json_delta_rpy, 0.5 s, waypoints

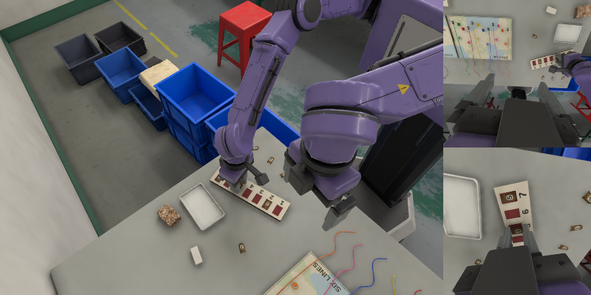R 612 -76 32, 0 0 -100, -90 -44 0, 26. L 585 147 310, 0 0 -100, 0 -100 0, 94. Camera 785 286 770, -21 -55 -81, -87 48 -10

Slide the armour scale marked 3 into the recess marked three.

{"right": {"position": {"x": -24.5, "y": 57.6, "z": -4.2}, "rotation": {"roll": 0.0, "pitch": 0.1, "yaw": 0.0}, "grip": 0.26}, "left": {"position": {"x": -0.2, "y": 0.2, "z": 0.1}}}
